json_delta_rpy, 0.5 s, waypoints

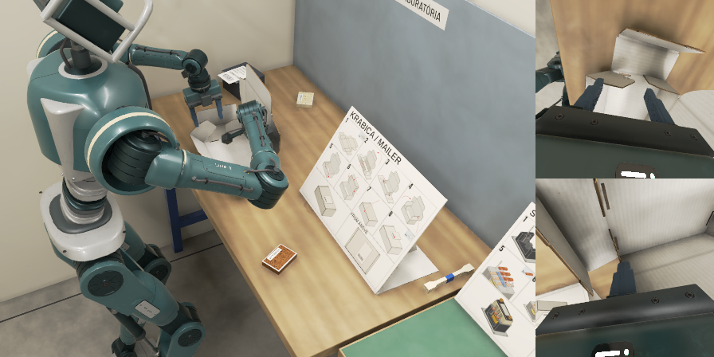R 489 26 79, 30 16 -94, 6 98 19, 0. L 422 269 93, 13 -2 -99, 98 -12 13, 72. Base. Camera -174 -1137 1136, 38 66 -65, 87 -50 1

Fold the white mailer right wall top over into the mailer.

{"right": {"position": {"x": 0.5, "y": -1.2, "z": -4.7}, "rotation": {"roll": -0.3, "pitch": 0.2, "yaw": -0.1}}, "left": {"position": {"x": 49.8, "y": -7.1, "z": -16.4}, "rotation": {"roll": 0.8, "pitch": 5.6, "yaw": -0.3}}, "base": {"forward": 0.0, "left": -0.1, "turn_left": 0.0}}
